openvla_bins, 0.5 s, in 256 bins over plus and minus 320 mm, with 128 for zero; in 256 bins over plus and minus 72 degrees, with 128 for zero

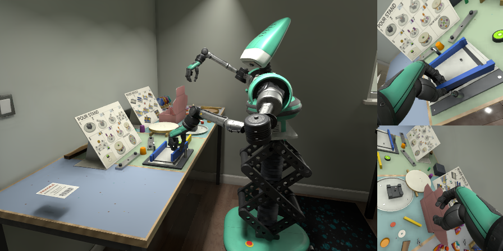R 29 -334 1877, -1 96 28, -89 12 -44, 22, tips 15 28 124, 24 65 125, 6 66 125, -10 40 66, -21 39 60. L -55 118 1277, 1 96 28, 97 6 -24, 6, tips 14 -33 125, 24 -53 126, 6 -55 126, -10 -43 56, -22 -42 51. Base. Camera 546, 0 -96 -29

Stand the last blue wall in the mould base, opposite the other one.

128 128 128 128 128 128 61 128 128 128 128 128 128 128 128 128 128 128 128 128 128 128 129 131 129 131 122 126 0 128 128 128 128 128 128 128 128 128 128 128 128 128 128 128 128 128 128
